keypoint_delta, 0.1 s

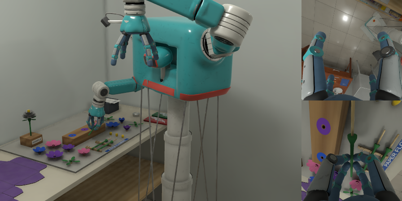R -293 692 1831, -20 97 10, 49 19 -85, 11, tips 0 -12 123, 12 0 123, 0 12 123, -13 0 122. L -44 197 1083, 0 100 0, -57 0 82, 126, tips 0 73 123, 73 0 123, 0 -73 123, -73 0 123. Base. Camera 1590, 0 29 96, 100 0 0

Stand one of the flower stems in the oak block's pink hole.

R505492501489491516488496528t500501500i500500500m500498499r501500499 L500500500500500500500500500 B500500500
